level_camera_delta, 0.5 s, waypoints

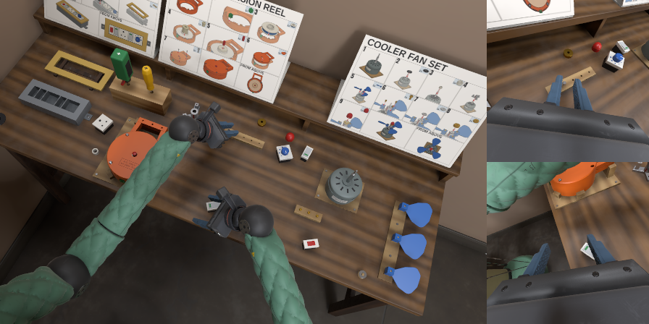R -14 1100 358, -63 69 36, 51 1 86, 72. L 61 1130 644, 69 61 39, 50 0 -87, 22. Base. Camera 1201, 8 90 42, 100 -9 0

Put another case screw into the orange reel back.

R500500500 L515523512501500501500 B500500500
